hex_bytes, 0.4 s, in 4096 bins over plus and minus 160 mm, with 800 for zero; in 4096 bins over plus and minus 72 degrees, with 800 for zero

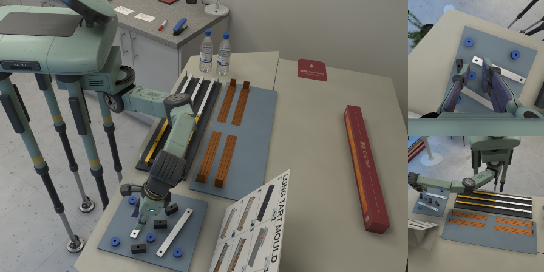R -140 830 506, -35 94 -1, -6 -1 100, 26. Base. Camera 933, 4 69 72, 100 -5 0

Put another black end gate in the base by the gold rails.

7D15FF92881F7FE7BDC84800800800
